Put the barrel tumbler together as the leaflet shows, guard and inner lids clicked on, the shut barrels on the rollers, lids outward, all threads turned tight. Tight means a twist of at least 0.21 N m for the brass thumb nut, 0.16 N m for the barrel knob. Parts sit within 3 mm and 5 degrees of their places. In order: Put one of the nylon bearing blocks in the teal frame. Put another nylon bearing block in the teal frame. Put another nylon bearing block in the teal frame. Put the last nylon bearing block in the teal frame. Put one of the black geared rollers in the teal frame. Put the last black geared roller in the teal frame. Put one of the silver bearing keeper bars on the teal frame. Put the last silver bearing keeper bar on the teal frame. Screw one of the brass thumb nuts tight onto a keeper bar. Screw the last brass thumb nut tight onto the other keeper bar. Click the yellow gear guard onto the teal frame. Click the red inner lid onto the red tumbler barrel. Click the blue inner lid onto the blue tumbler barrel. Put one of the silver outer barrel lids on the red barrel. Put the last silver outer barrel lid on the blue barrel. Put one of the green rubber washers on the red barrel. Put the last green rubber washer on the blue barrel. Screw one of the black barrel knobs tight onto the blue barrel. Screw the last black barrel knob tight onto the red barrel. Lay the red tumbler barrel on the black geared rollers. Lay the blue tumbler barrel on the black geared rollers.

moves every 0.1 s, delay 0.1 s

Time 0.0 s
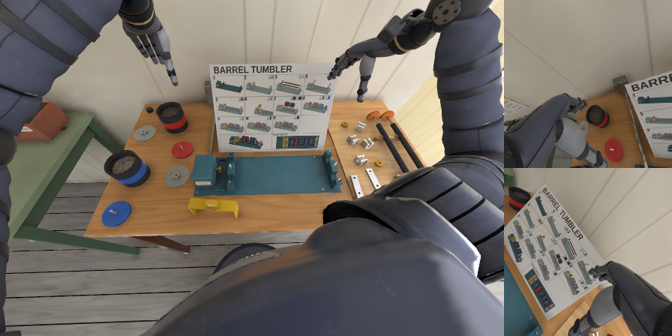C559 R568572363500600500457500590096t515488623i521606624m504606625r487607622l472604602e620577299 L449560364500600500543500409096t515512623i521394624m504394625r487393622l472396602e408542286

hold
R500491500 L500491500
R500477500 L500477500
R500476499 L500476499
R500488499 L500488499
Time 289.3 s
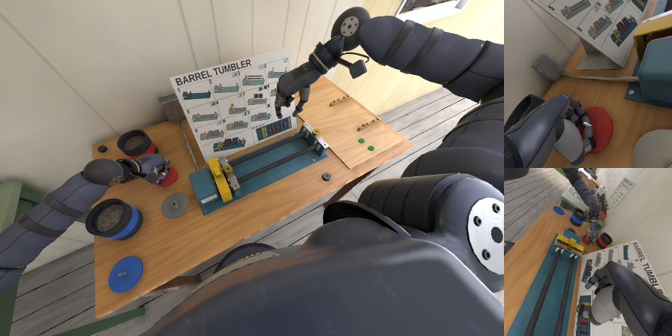C559 R529587353500600500401500484017t515524625i516569626m507543574r491540566l479539559e616543314 L422636327500600500483500401000t518464605i520449607m507456567r490460559l479461553e378587233

L499468503t500496499i500504499m500500497r499499498l500499499
R501499499 L496460504t500498500i500502500m500499499r499499499
L490457509500500499500t501497499i501503499r500499500l500498500
R500500500 L485459514501500497500i501503498m500500501
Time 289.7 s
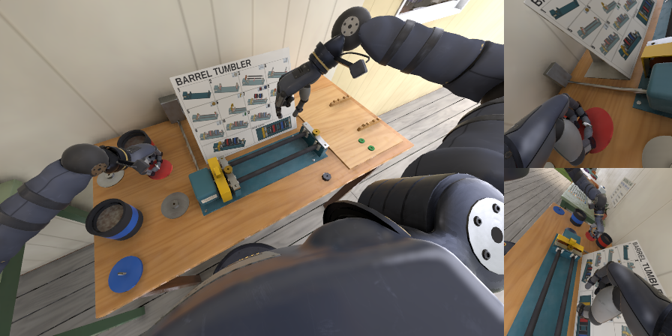C559 R529587353500600500401500484017t515524625i516569626m507543574r491540566l479539559e616543313 L421622328500600500483500401000t517464606i519449608m507455564r490459557l479460552e376583235

L479465520501500496500t501496498i501504497r500499500l500499500
L474471525502500495500t501495498m500500499r500499499l500500499
L471478529502500494500t501494497i501505497e500489512
L469486531502499494500l500500499
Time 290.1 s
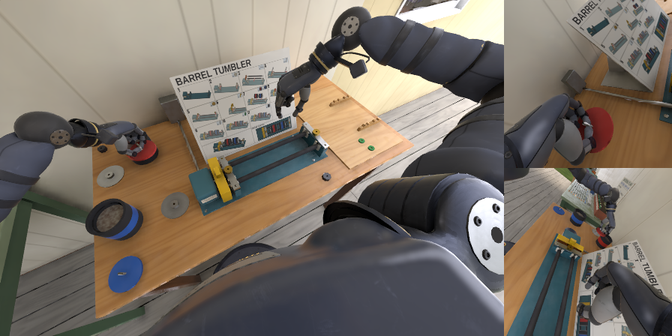C559 R529587353500600500401500484017t515524625i516569626m507543574r491540566l479539559e616543313 L411608338507600502483504402000t518464606i520449607m507455564r490458557l478459552e375577239

L467495532502499494500t501493497i501506496m500500499
L469502530503500495500r499499499
L478507521502500497500
L487509511501499498500
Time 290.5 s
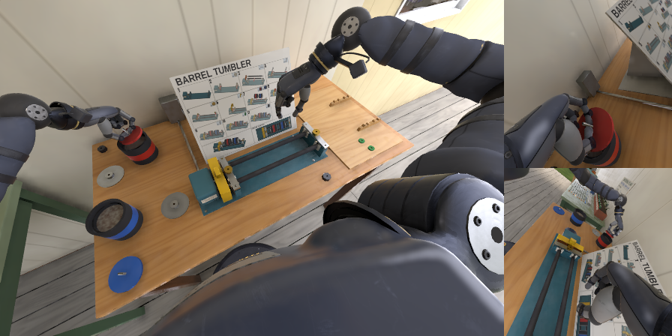C559 R529587353500600500401500484017t515524625i516569626m507543574r491540566l479539559e616544313 L398606351516599505484508402000t517464606i524450607m507455563r490457556l478459551e377575247

L495506504
L499503501
hold
Lt503493497i497507496
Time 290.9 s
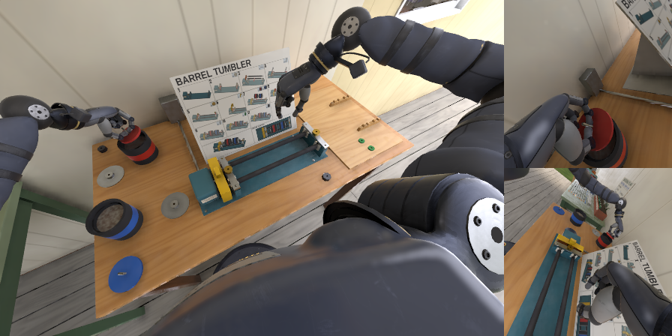C559 R529587353500600500401500484017t515524625i516569626m507543574r491540566l479539559e616544313 L396609354517598506485508402000t517464606i524450607m507455563r489457556l478459551e378576249

hold
hold
Li501505497
hold
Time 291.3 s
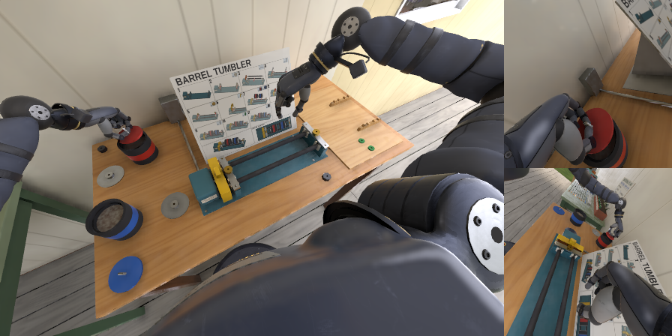C559 R529587353500600500401500484017t515524625i516569626m507543574r491540566l479539559e616544313 L396609353517598506485508402000t518464607i519450608m507455563r489457556l478459551e378576249

hold
L500505498
L499510497
L499511498
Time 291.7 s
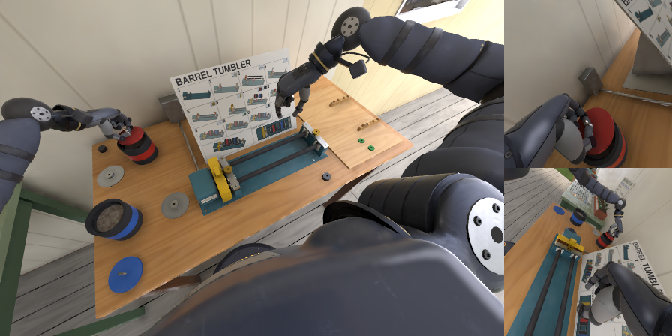C559 R529587353500600500401500484017t515524625i516569626m507543574r491540566l479539559e616543313 L396610353517598506485508402000t519463606i519450608m507455563r489457556l478459551e378577249

L499508500
L499505501
L498504501
L497502500
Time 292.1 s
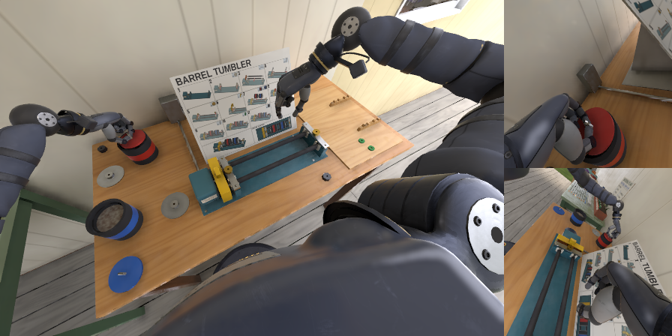C559 R529587353500600500401500484017t515524625i516569626m507543574r491540566l479539559e616543313 L395614353517598506485508402000t519463606i519450608m507455563r489457556l478459551e379578248

L496501500501500501500
L498502500502500505500
L501504500502500510500
L502504499502500512500
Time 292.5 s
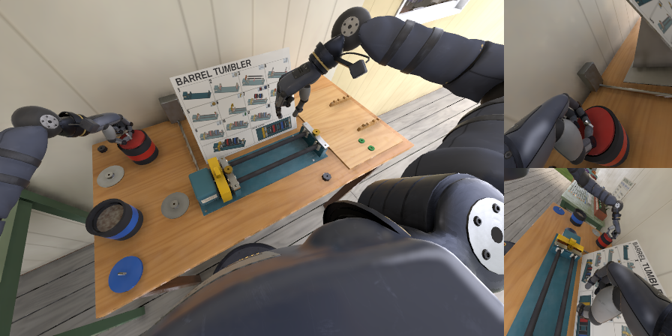C559 R529587353500600500401500484017t515524625i516569626m507543574r491540566l479539559e616543313 L394615353512599507484509402000t519463606i519450608m507455563r489457556l478459551e379579248

L503503499502500511500
L503504500501500507500
L504505500
hold
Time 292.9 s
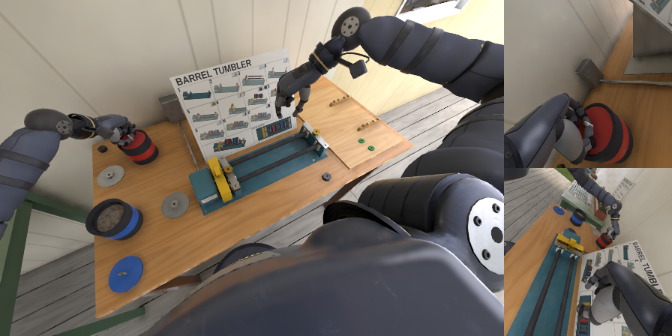C559 R529587353500600500401500484017t515524625i516569626m507543574r491540566l479539559e616544314 L394616353498600510483509402000t518463606i519449608m507455563r489457556l478459551e378579247

hold
Lt501494497i501506495
hold
L503501500
L504496500
L504490500
L503485500
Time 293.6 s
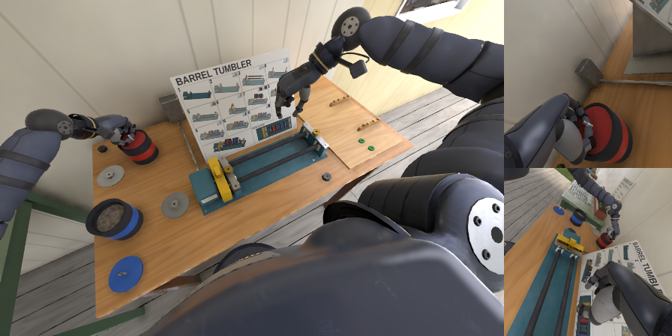C559 R529587353500600500401500484017t515524625i516569626m507543574r491540566l479539559e616543313 L395616353498600509483509402000t518463606i519449607m507455563r489457556l478459551e378579247

L502484500500500498500
L501486501499500493500
R500500500 L499491500498500489500
L499495499498500488500e499497501
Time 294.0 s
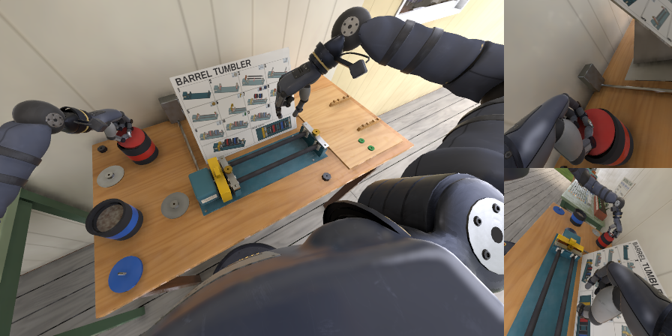C559 R529587353500600500401500484017t515524625i516569626m507543574r491540566l479539559e616543313 L395610353503600509483509402000t518464607i519449607m507455563r489457556l478459551e378577248

L499497499498500490500
hold
L501499500500500498500
hold
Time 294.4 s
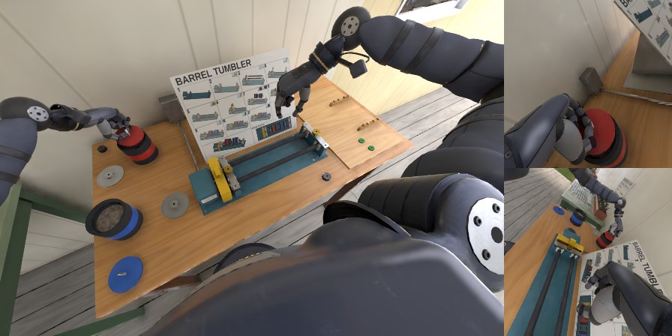C559 R529587353500600500401500484017t515524625i516569626m507543574r491540566l479539559e616543313 L396609353516598506484509402000t518464607i519449607m507455563r489457556l478459551e378576248

hold
hold
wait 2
L500505500
L500510501
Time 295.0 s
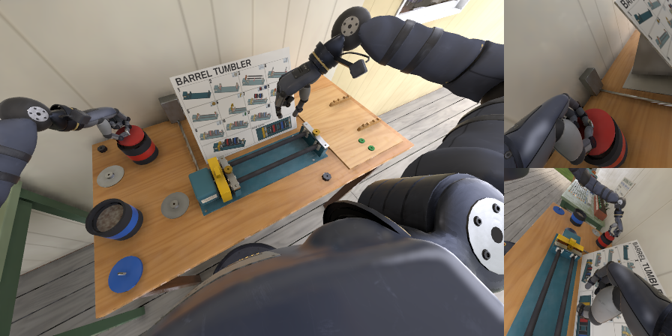C559 R529587353500600500401500484017t515524625i516569626m507543574r491540566l479539559e616543313 L396609353517598506485509402000t518464607i519449607m507455563r489457556l478459551e378576248

L500511500
L500508500
L499505500
L497504500
